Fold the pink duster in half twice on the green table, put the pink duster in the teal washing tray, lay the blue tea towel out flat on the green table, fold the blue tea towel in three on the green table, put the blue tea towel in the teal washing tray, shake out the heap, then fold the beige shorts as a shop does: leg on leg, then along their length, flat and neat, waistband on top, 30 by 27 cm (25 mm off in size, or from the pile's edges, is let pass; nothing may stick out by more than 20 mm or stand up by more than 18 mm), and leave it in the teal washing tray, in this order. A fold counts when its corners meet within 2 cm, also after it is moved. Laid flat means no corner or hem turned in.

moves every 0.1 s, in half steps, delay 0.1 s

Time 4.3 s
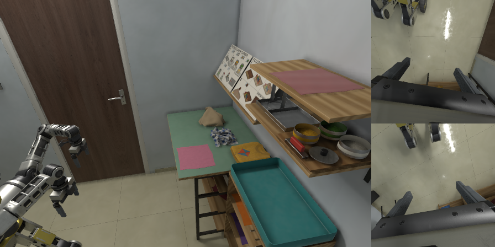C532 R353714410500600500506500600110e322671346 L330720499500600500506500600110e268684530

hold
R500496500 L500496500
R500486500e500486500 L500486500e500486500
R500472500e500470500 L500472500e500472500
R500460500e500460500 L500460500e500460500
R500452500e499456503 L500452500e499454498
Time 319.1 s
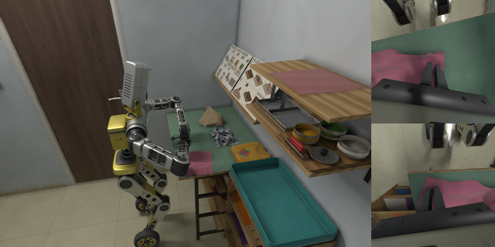C532 R485763510500600500467500594009e485686441 L488763556500600500527500596008e472688623

R500504500500500500497
hold
L500504500500500500505
hold
hold
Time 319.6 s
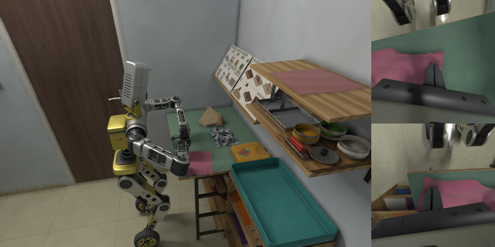C532 R485763510500600500466500594002e485687441 L488763556500600500527500596002e472688624

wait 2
R497506499 L494504501500498500500
R495504498 L487504501500496500500
R492504497501498502500 L481504502500494500500
R489506496 L477504501501494502500
R485506496498498501500 L472504501501494502500
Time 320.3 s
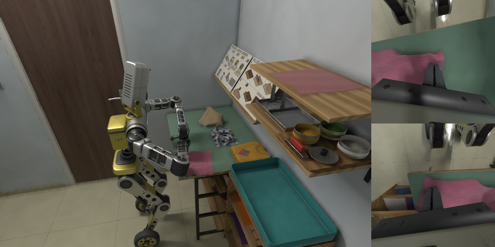C532 R485763510500600500466500594002e485687441 L486763556501600500525500597002e472688624

R482504495498496501500 L470504500499492503500
R482504495 L468504501499492503500
R485506496501498502500 L468504501501494502500
R485506496501496502500 L470504500501494502500
R482506495499496503500 L470504500501492502500
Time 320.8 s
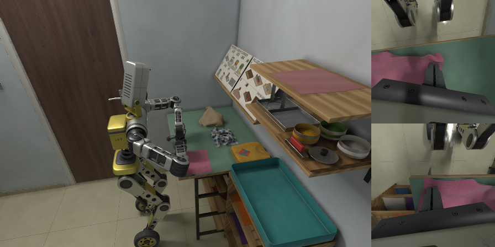C532 R482763509501600500463500593002e484687440 L479763556501600500519500598002e471689625

R482506495 L470504502501492502500
R482506495499498503500 L470504502501492502500
R484506494499496503500 L470504502499494503500
R484506494 L474504500498494501500
L478504501
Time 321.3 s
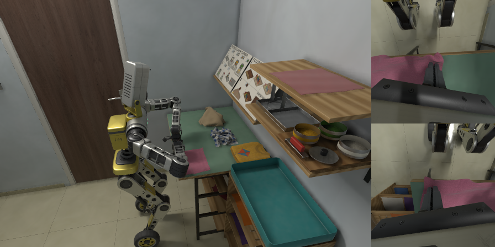C532 R479763509501600500460500591002e484687440 L473763556500600500513500599002e470690626

R489506496 L483504501501496502500
R491504495499498503500
R492506497 L494504501
hold
hold
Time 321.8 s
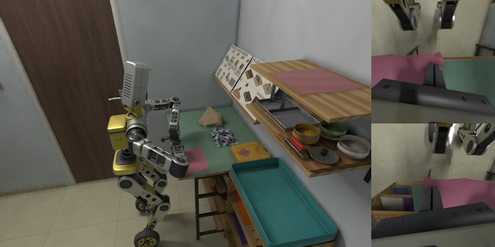C532 R478763508500600500458500591002e483687439 L470763556501600500510500600002e470691626

hold
hold
R495494498501496502507 L496492500501504502506e504486498
R495482498501492502510 L494482501501510502510
R500472500500490500500 L498474501500512500500
R500472500500490500500 L501474502500510500500
